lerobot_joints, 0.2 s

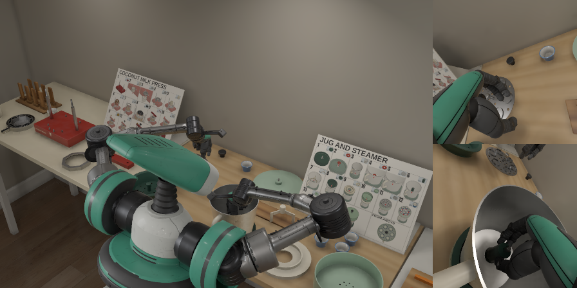R joints 127 40 -114 131 68 -47 57, 411 4 85, -2 0 -100, 71 70 -1, 20, tips 15 28 124, 24 63 125, 6 64 125, -10 41 57, -22 41 52. L joints 114 59 -95 106 62 -83 75, 586 264 145, -1 0 -100, -90 -43 1, 38, tips 15 -20 124, 24 -73 125, 6 -74 125, -10 -40 66, -21 -39 60. Torso joints 176. Base. Camera -666 -752 1234, 67 51 -54, 60 -80 -2
{"right_j1.pos": 127.0, "right_j2.pos": 40.4, "right_j3.pos": -114.4, "right_j4.pos": 130.9, "right_j5.pos": 68.4, "right_j6.pos": -47.2, "right_j7.pos": 57.1, "right_grip.pos": 21, "right_thumb_x.pos": 14.9, "right_thumb_y.pos": 28.4, "right_thumb_z.pos": 123.8, "right_index_x.pos": 24.1, "right_index_y.pos": 63.0, "right_index_z.pos": 125.2, "right_middle_x.pos": 6.1, "right_middle_y.pos": 63.9, "right_middle_z.pos": 124.7, "right_ring_x.pos": -9.7, "right_ring_y.pos": 41.2, "right_ring_z.pos": 57.2, "right_little_x.pos": -21.5, "right_little_y.pos": 41.1, "right_little_z.pos": 51.5, "left_j1.pos": 113.9, "left_j2.pos": 58.7, "left_j3.pos": -95.0, "left_j4.pos": 106.5, "left_j5.pos": 62.1, "left_j6.pos": -82.7, "left_j7.pos": 74.5, "left_grip.pos": 40, "left_thumb_x.pos": 15.0, "left_thumb_y.pos": -20.4, "left_thumb_z.pos": 124.4, "left_index_x.pos": 23.6, "left_index_y.pos": -73.3, "left_index_z.pos": 125.1, "left_middle_x.pos": 6.3, "left_middle_y.pos": -73.6, "left_middle_z.pos": 125.2, "left_ring_x.pos": -9.9, "left_ring_y.pos": -40.1, "left_ring_z.pos": 66.2, "left_little_x.pos": -21.4, "left_little_y.pos": -39.0, "left_little_z.pos": 59.8, "t1.pos": 176.0, "forward.pos": 0.0, "left.pos": 0.0, "turn_left.pos": 0.0}

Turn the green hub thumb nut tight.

{"right_j1.pos": 125.9, "right_j2.pos": 32.8, "right_j3.pos": -111.4, "right_j4.pos": 132.2, "right_j5.pos": 61.0, "right_j6.pos": -66.5, "right_j7.pos": 90.6, "right_grip.pos": 6, "right_thumb_x.pos": 16.9, "right_thumb_y.pos": 46.0, "right_thumb_z.pos": 118.2, "right_index_x.pos": 22.1, "right_index_y.pos": 53.1, "right_index_z.pos": 122.1, "right_middle_x.pos": 5.9, "right_middle_y.pos": 54.9, "right_middle_z.pos": 121.0, "right_ring_x.pos": -10.2, "right_ring_y.pos": 42.0, "right_ring_z.pos": 56.4, "right_little_x.pos": -21.3, "right_little_y.pos": 41.5, "right_little_z.pos": 51.1, "left_j1.pos": 113.7, "left_j2.pos": 58.7, "left_j3.pos": -95.1, "left_j4.pos": 106.4, "left_j5.pos": 62.0, "left_j6.pos": -82.6, "left_j7.pos": 74.6, "left_grip.pos": 40, "left_thumb_x.pos": 15.0, "left_thumb_y.pos": -20.2, "left_thumb_z.pos": 124.5, "left_index_x.pos": 23.6, "left_index_y.pos": -73.4, "left_index_z.pos": 125.1, "left_middle_x.pos": 6.3, "left_middle_y.pos": -73.8, "left_middle_z.pos": 124.9, "left_ring_x.pos": -10.0, "left_ring_y.pos": -39.6, "left_ring_z.pos": 66.2, "left_little_x.pos": -21.0, "left_little_y.pos": -38.7, "left_little_z.pos": 60.0, "t1.pos": 177.0, "forward.pos": 0.1, "left.pos": 0.0, "turn_left.pos": 0.0}
